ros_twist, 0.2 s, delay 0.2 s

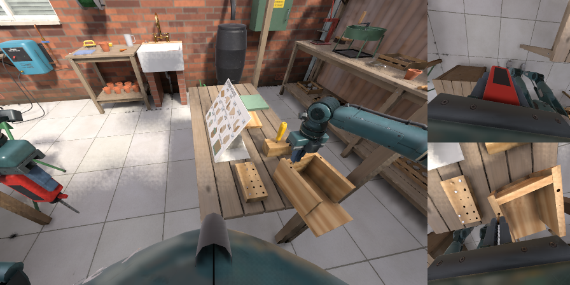R 483 -305 192, 0 0 -100, 16 -99 0, 6. L 296 397 321, 0 -1 -100, 1 -100 1, 42. Base. Head 0 44. Camera 112 0 633, 72 0 -70, 0 -100 0

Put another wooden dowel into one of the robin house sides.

right_twist: {linear: {x: 0.000, y: -0.001, z: 0.000}, angular: {x: 0.04, y: 0.00, z: 0.00}}
right_gripper: {position: 0.000}
left_twist: {linear: {x: 0.000, y: 0.000, z: 0.000}, angular: {x: 0.00, y: 0.00, z: 0.00}}
left_gripper: {position: 0.032}
cmd_vel: {linear: {x: 0.000, y: 0.000}, angular: {z: 0.00}}
head: {pan: 0.00, tilt: 0.00}
